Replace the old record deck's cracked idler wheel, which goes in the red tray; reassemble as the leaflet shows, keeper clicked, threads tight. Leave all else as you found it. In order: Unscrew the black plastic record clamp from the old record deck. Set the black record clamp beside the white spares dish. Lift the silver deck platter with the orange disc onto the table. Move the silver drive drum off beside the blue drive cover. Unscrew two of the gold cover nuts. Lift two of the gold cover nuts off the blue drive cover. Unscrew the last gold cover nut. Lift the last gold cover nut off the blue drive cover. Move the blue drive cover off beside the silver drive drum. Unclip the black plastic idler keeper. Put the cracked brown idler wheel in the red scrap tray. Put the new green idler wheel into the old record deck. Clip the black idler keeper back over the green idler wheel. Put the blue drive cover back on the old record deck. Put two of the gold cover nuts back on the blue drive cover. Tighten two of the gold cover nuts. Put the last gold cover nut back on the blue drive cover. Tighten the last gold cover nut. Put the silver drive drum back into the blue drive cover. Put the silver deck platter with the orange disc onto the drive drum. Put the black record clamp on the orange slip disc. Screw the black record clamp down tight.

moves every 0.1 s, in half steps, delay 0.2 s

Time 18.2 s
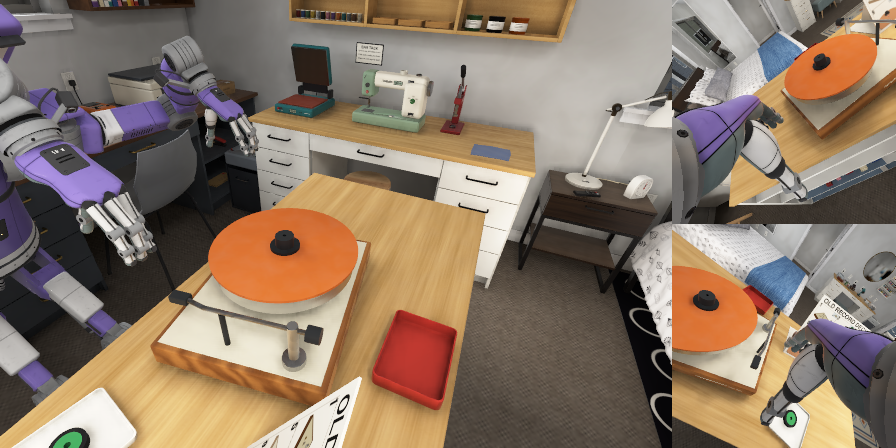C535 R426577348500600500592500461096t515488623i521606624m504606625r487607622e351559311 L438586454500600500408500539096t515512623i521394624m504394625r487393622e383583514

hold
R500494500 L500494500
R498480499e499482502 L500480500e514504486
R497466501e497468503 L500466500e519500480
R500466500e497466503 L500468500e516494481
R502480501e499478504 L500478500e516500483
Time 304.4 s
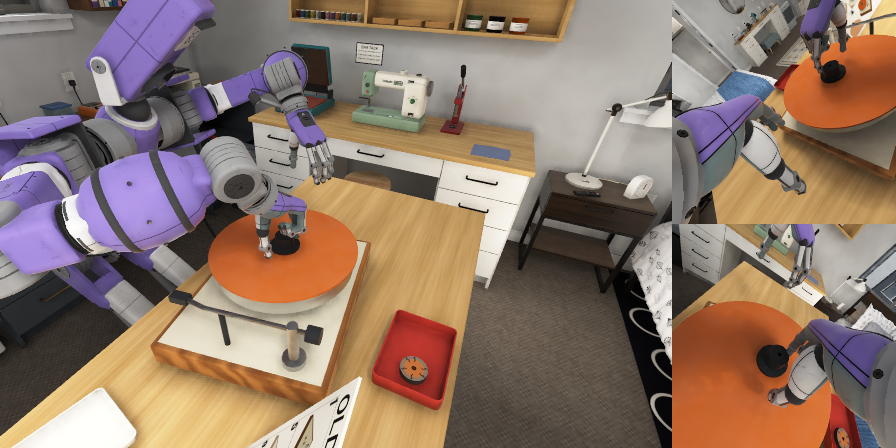C535 R480602378500600500557500582038t515513624i513588625m506544574r490540566e402570329 L487594441500600500435500576090t515506625i521401626m504400625r487400622e460558533

R469500492i503489500
R464500505i503489500
R465500518i503494500
R473502524i502501500
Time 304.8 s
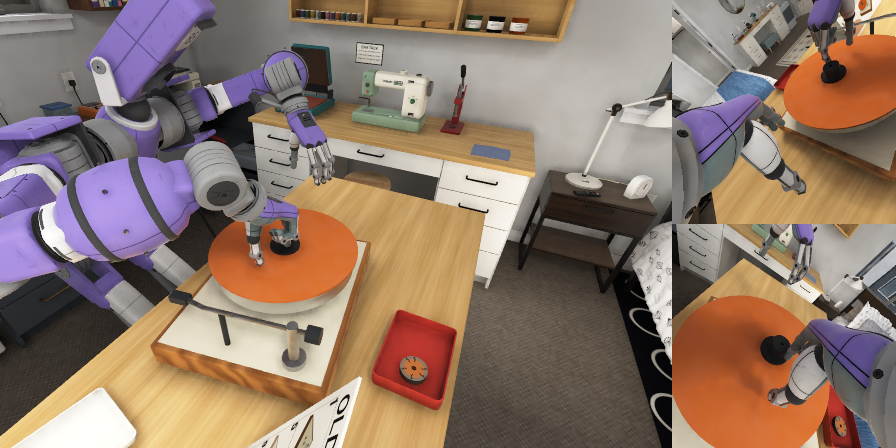C535 R475602375500600500558500582032t515513624i514575625m507544574r490540566e397570327 L487594440500600500435500576090t515506625i521401626m504400625r487400622e460558533

R484502528i502504500
R492502529i501506501e501492503
R502502531i500509501
R512502529i499510501
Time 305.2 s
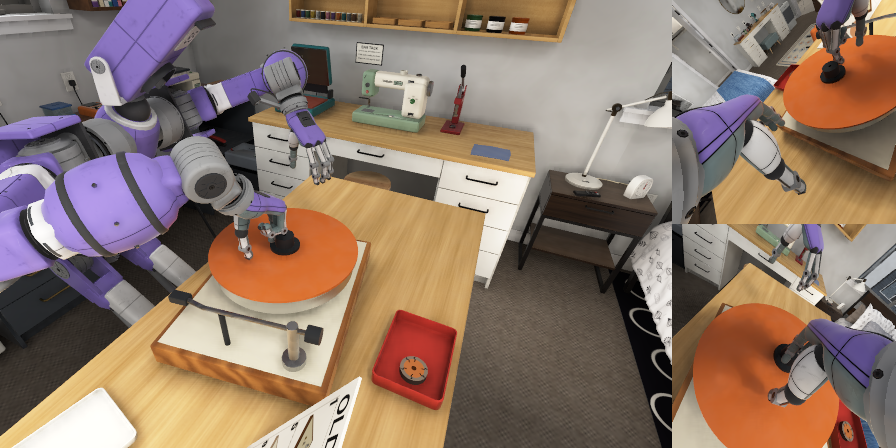C535 R471602380500600500557500582030t515513624i517572624m506544574r490540566e395570326 L487594441500600500435500576090t515506625i521401626m504400625r487400622e460558533

R524500521i499511501
R531500508i498509500
R533500498i498507500
R529500488i497503500
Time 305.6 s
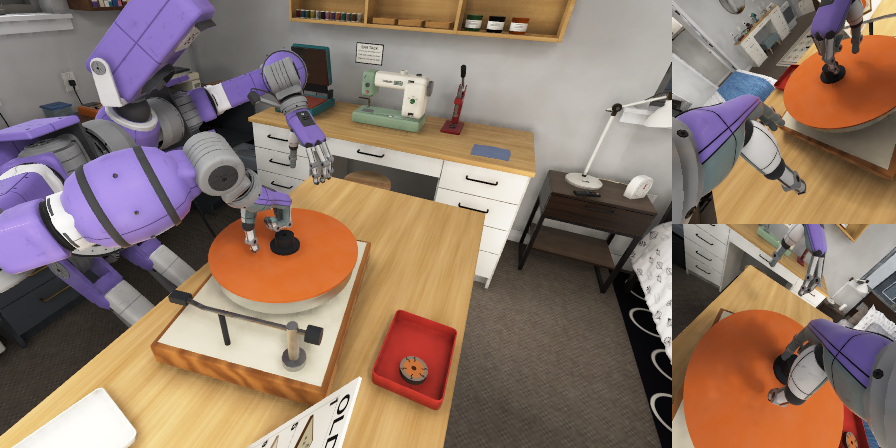C535 R474602385499600500556501583036t515513624i517583626m506544574r490540566e400569328 L486594441500600500435500576090t515506625i521401626m504400625r487400622e460558533

R523500481i498499500
R516500476i498496500
R507502473i499494500
R497500471i499492500
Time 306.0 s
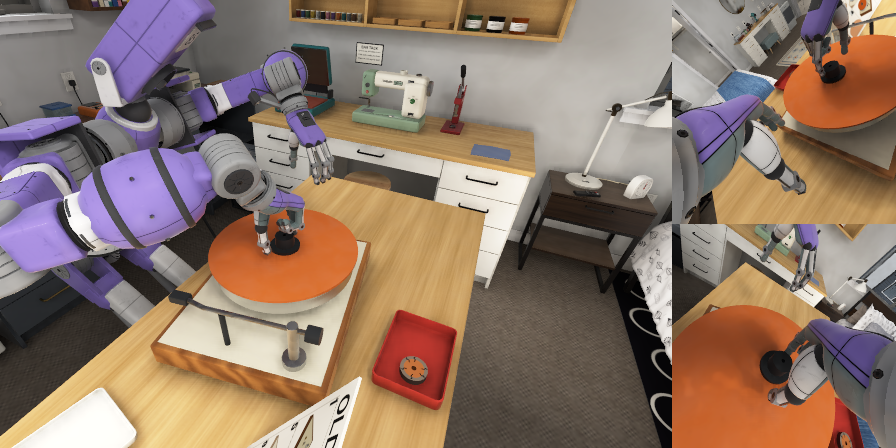C535 R479602381499600500557500582039t515513624i515589625m506544574r490540566e403569329 L487594441500600500435500576090t515506625i521401626m504400625r487400622e460558533

R486500471i500491500
R476500479i502490500
R469500492i503489500
R458500502i503490500
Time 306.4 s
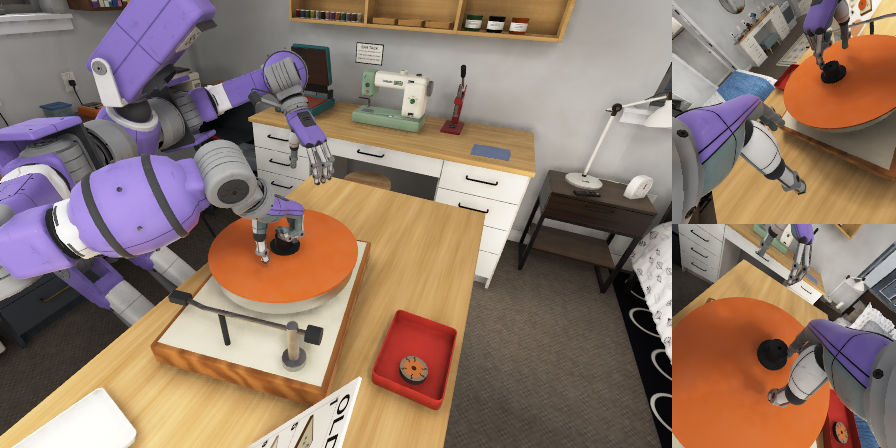C535 R478603375500600500558500582037t515513624i512586625m506544574r490540566e400570328 L487594441500600500435500576090t515506625i521401626m504400625r487400622e460558533

R439500512i503493500e456498486
R443500522500496500500e458498487
R463500539i500503500e483498495
R496502548i500505500e516496504
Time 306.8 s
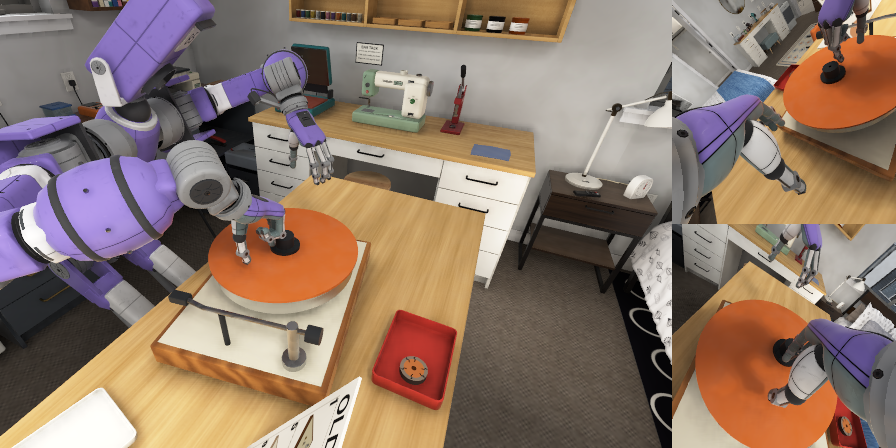C535 R467602377500600500557500582032t515513624i516576625m506544574r490540566e391570325 L486594441500600500435500576090t515506625i521401626m504400625r487400622e460558533

R530500542e544494514
R550500527e553492519
R553502506
R546500488
